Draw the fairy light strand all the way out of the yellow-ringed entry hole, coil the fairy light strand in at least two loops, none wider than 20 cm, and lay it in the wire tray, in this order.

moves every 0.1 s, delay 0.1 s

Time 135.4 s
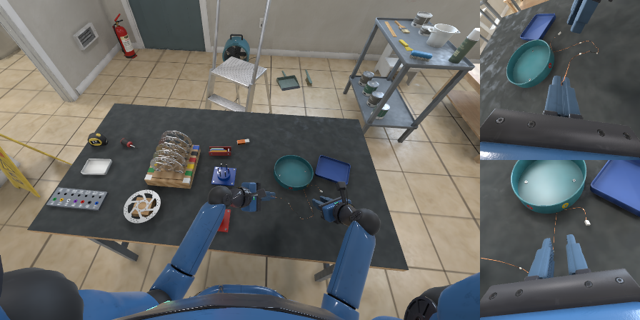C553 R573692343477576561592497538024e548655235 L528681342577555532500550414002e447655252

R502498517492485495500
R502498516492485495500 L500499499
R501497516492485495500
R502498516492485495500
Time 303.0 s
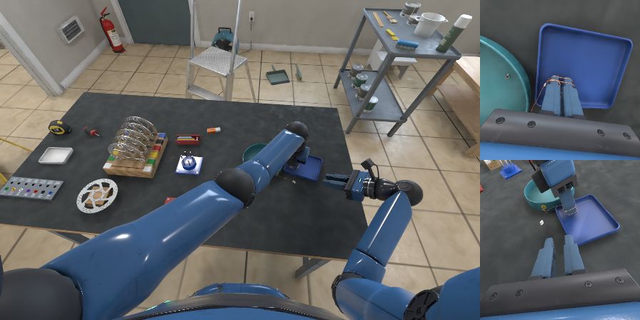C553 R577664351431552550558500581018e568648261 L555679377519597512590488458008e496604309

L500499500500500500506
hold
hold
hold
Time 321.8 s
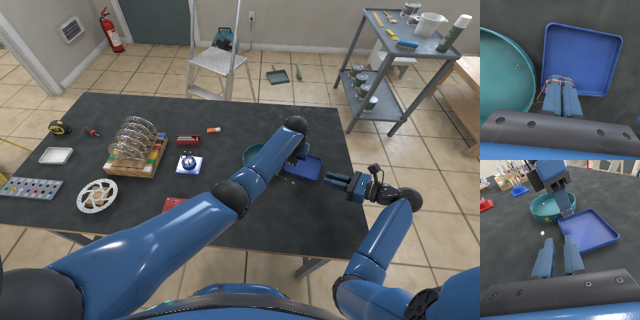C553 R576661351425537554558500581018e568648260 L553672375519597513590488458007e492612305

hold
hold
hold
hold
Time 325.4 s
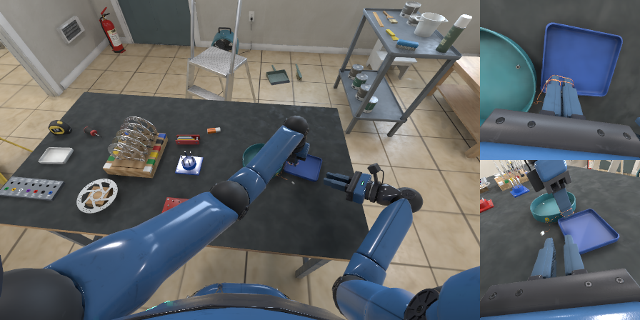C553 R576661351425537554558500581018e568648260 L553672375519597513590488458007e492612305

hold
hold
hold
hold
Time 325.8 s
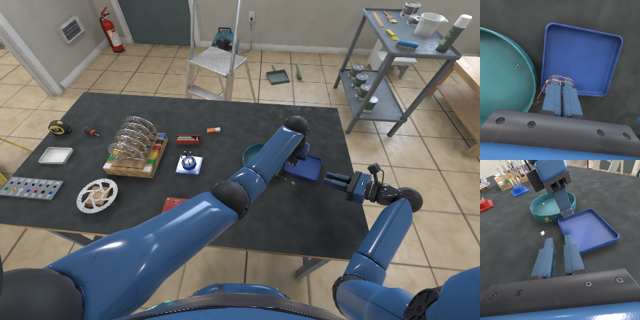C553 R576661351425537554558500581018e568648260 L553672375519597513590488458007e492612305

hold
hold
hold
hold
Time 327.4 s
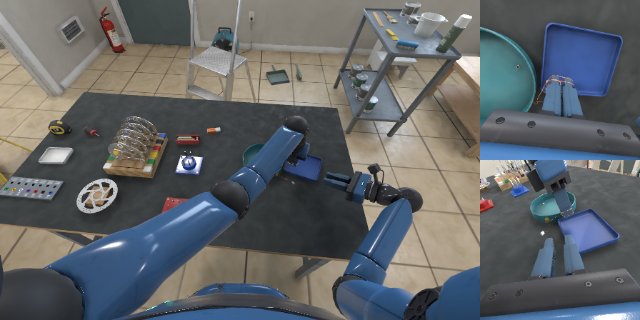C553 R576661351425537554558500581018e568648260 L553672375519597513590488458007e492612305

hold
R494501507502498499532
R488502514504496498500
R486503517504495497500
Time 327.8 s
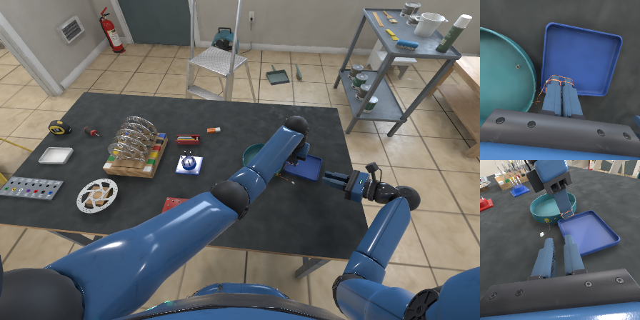C553 R575661352424537554557499582018e568648260 L553672375519597513590488458007e492612305

R485503517504495497500
R485502517504495498500
R486502517504495498500
R486502517504495497500
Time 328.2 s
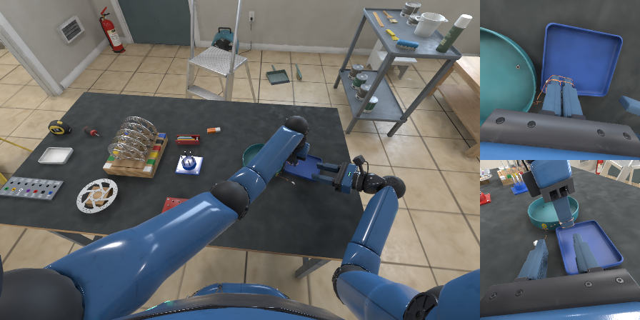C553 R568663361421536550550491586049e569647265 L553672375519597513590488458007e492612305

R486502517504495497500
R486503516504495498500
R486503515504495498500
R486504513503497498500
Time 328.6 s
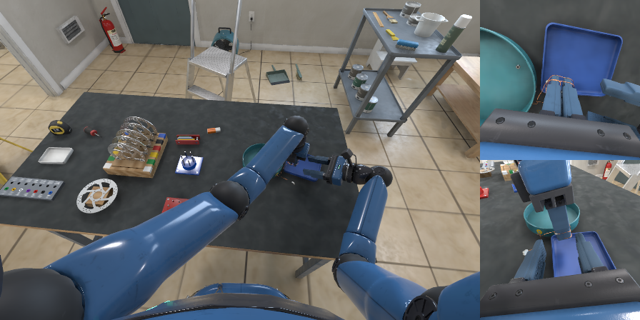C553 R562664368418536545542483589050e570645271 L553672375519597513590488458007e492612305

R487505510
R488504508501500500500
R488504506
R490504505
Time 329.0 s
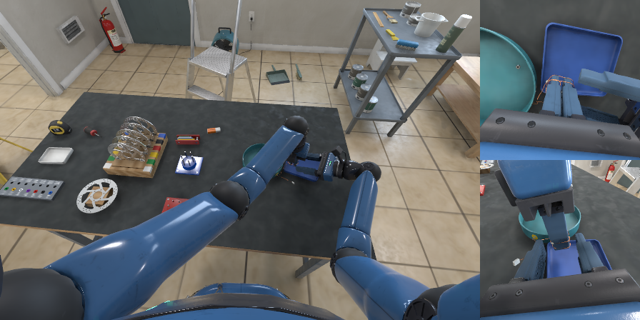C553 R556666373418536544540481590050e569644275 L553672375519597513590488458007e492612305

R491504505
R492503505
R493502504
R493502503
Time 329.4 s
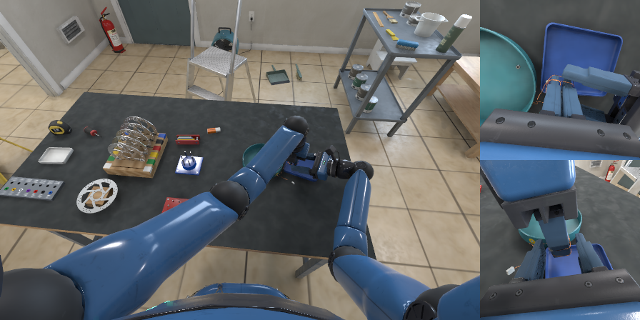C553 R552668375418536545540481590050e568644276 L553672375519597513590488458007e492612305

R494502503
R497502502
R499501500
hold
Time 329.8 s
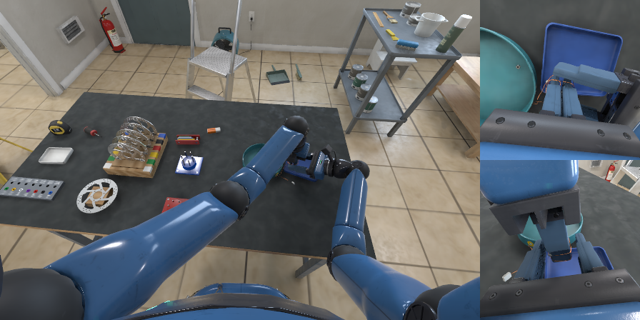C553 R550669376418536545540481590050e568644276 L553672375519597513590488458007e492612305

hold
hold
hold
hold
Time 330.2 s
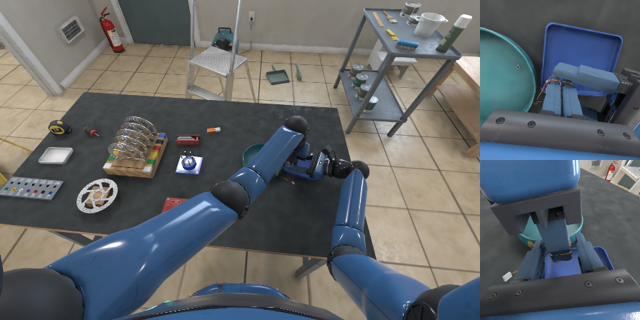C553 R550669376418536545540481589050e567644276 L553672375519597513590488458007e492612305

R500499500
hold
hold
hold
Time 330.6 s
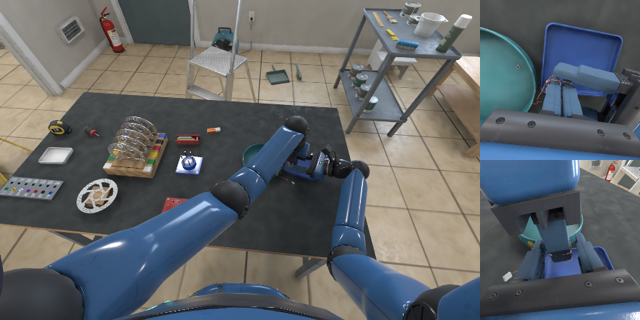C553 R550669376418536545540481589050e567644276 L553672375519597513590488458007e492612305

hold
hold
hold
hold
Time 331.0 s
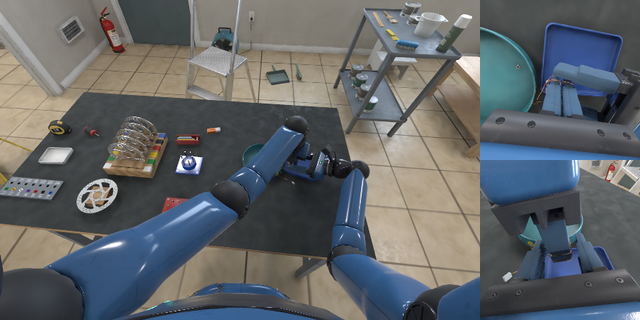C553 R550669376418536545540481589050e567644276 L553672375519597513590488458007e492612305

hold
hold
hold
hold
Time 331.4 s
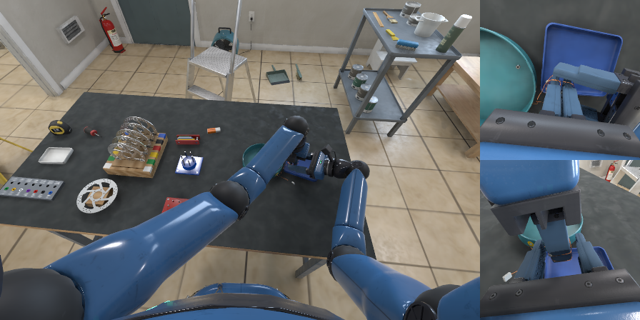C553 R550669376418536545540481589050e567644276 L553672375519597513590488458007e492612305

hold
hold
hold
hold
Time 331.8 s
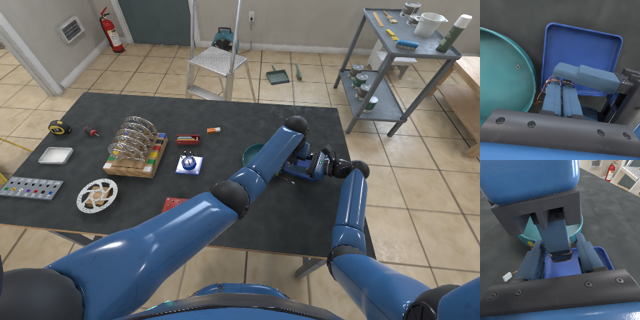C553 R550669376418536545540481589050e567644276 L553672375519597513590488458007e492612305

hold
hold
hold
hold
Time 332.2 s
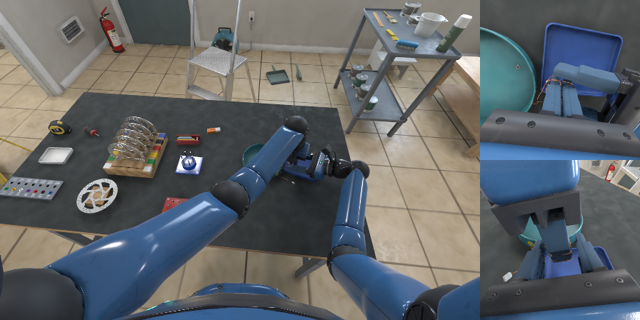C553 R550669376418536545540481589050e567644276 L553672375519597513590488458007e492612305

R500500500500500500482
hold
hold
hold
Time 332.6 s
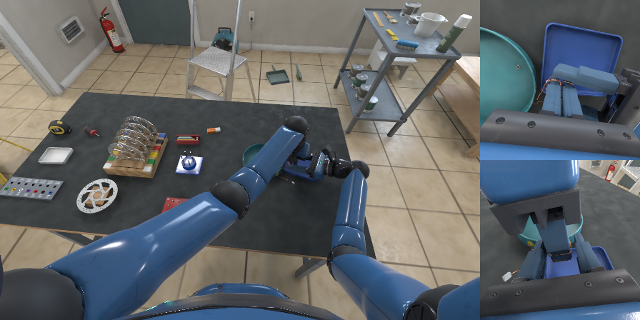C553 R550669376418536545540481590039e567644276 L553672375519597513590488458007e492612305

hold
hold
hold
hold
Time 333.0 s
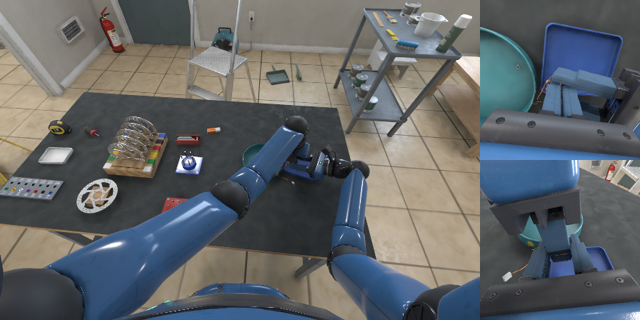C553 R550669376418536545540481590035e567644276 L553672375519597513590488458007e492612305

hold
hold
hold
hold
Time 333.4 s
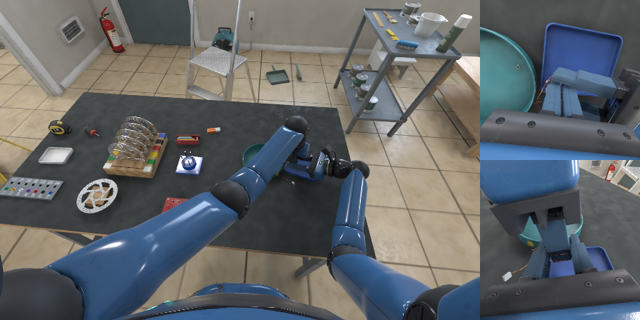C553 R550669376418536545540481590035e567644276 L553672375519597513590488458007e492612305

hold
hold
hold
hold
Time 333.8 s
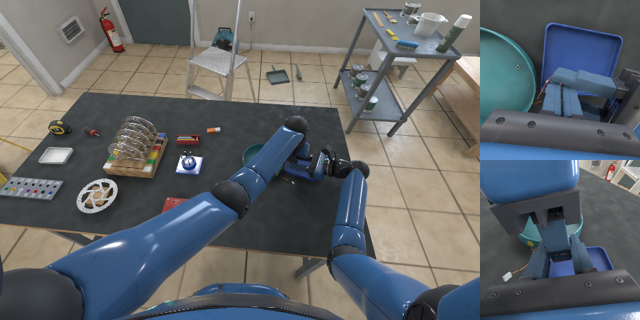C553 R550669376418536545540481590035e567644276 L553672375519597513590488458007e492612305

hold
hold
hold
hold
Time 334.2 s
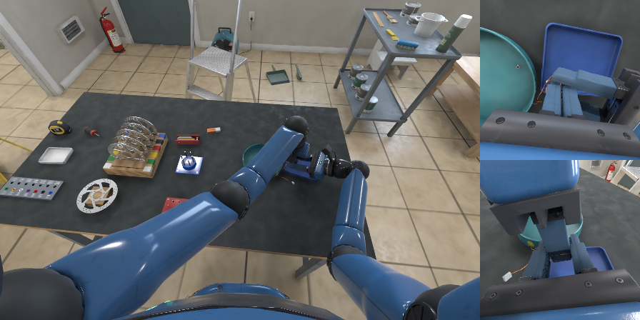C553 R550669376418536545540481590035e567644276 L553672375519597513590488458007e492612305

hold
hold
hold
hold
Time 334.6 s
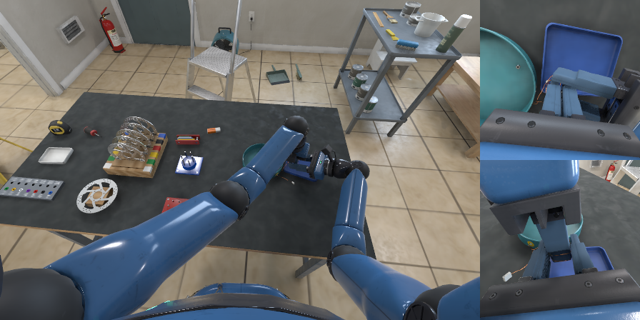C553 R550669376418536545540481590035e567644276 L553672375519597513590488458007e492612305

hold
hold
hold
hold
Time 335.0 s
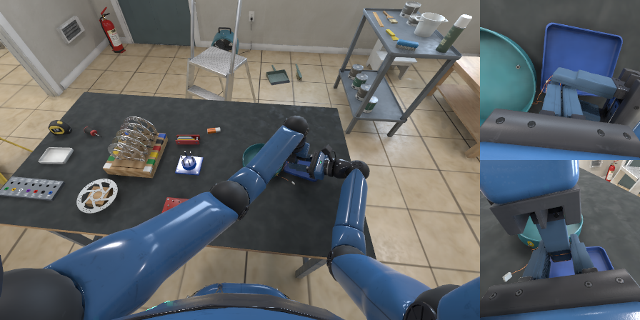C553 R550669376418536545540481590035e567644276 L553672375519597513590488458007e492612305

hold
hold
hold
hold
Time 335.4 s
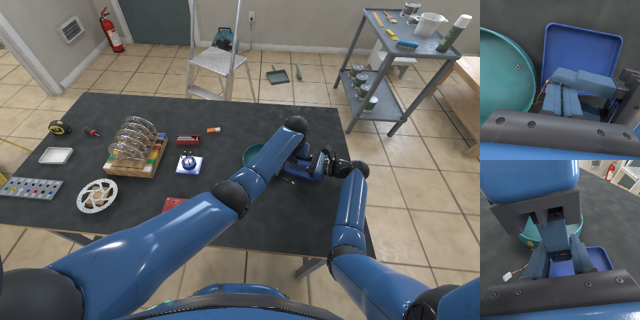C553 R550669376418536545540481590035e567644276 L553672375519597513590488458007e492612305

hold
hold
hold
hold
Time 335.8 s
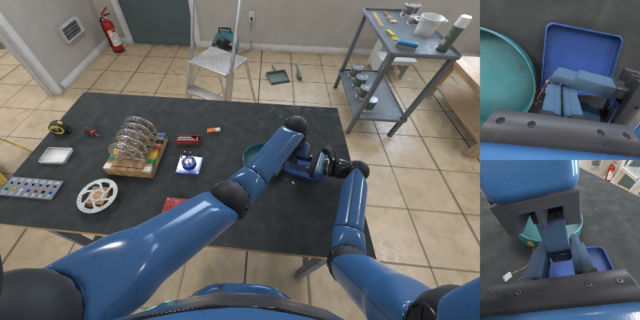C553 R550669376418536545540481590035e567644276 L553672375519597513590488458007e492612305

hold
hold
hold
hold
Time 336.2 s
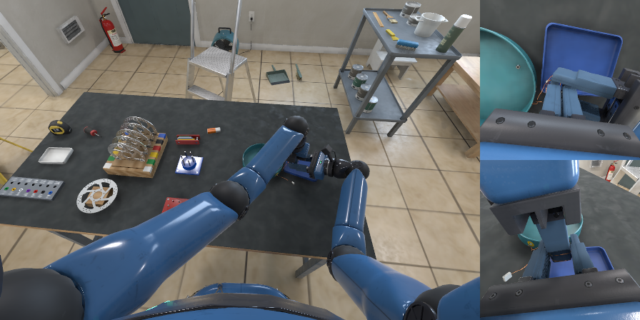C553 R550669376418536545540481590035e567644276 L553672375519597513590488458007e492612305

hold
hold
hold
hold
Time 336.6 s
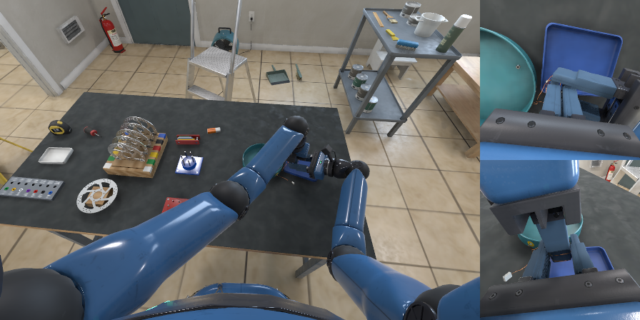C553 R550669376418536545540481590035e567644276 L553672375519597513590488458007e492612305

hold
hold
hold
hold
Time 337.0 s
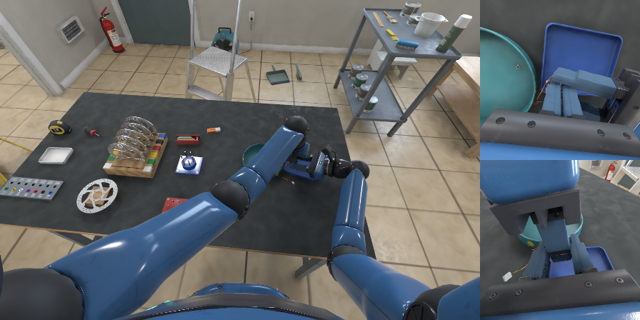C553 R550669376418536545540481590035e567644276 L553672375519597513590488458007e492612305

hold
hold
hold
hold
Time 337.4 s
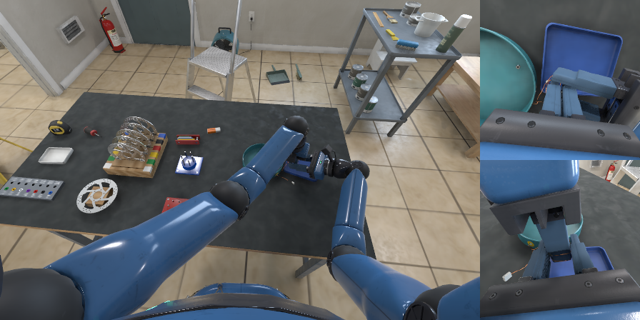C553 R550669376418536545540481590035e567644276 L553672375519597513590488458007e492612305

hold
hold
hold
hold
